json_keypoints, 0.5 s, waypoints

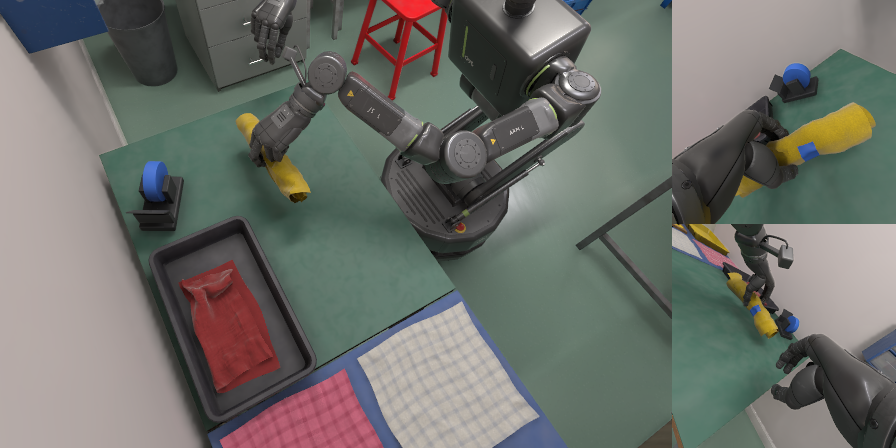R 603 -234 922, 28 19 -94, 79 51 34, 24, tips 15 27 125, 24 66 126, 7 66 125, -10 40 66, -22 39 60. L 731 9 897, 13 1 -99, -99 -9 -13, 31, tips 15 -21 125, 25 -67 126, 6 -68 126, -10 -43 56, -22 -42 51. Base. Camera 920 527 1644, -28 -37 -89, -87 50 7
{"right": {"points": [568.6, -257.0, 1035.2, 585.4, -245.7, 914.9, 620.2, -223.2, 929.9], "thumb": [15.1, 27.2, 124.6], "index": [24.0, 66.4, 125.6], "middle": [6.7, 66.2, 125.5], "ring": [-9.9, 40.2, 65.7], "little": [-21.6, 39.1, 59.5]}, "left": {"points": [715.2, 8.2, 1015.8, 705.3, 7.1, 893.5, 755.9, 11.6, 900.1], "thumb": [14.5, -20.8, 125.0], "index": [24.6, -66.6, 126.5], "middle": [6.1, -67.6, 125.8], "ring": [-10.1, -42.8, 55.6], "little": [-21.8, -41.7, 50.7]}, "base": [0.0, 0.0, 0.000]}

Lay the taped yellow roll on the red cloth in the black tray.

{"right": {"points": [567.4, -257.6, 1034.6, 585.1, -245.8, 914.4, 620.1, -223.1, 930.0], "thumb": [15.0, 26.9, 124.8], "index": [23.8, 66.2, 125.8], "middle": [6.6, 66.9, 125.9], "ring": [-10.0, 40.2, 65.8], "little": [-20.9, 39.5, 57.8]}, "left": {"points": [714.7, 8.8, 1036.6, 712.3, 8.2, 915.2, 748.4, 10.9, 920.0], "thumb": [18.3, -57.3, 112.7], "index": [21.3, -46.9, 119.8], "middle": [5.4, -50.6, 119.1], "ring": [-9.9, -41.5, 56.9], "little": [-21.0, -40.5, 51.6]}, "base": [0.5, 0.0, 0.000]}
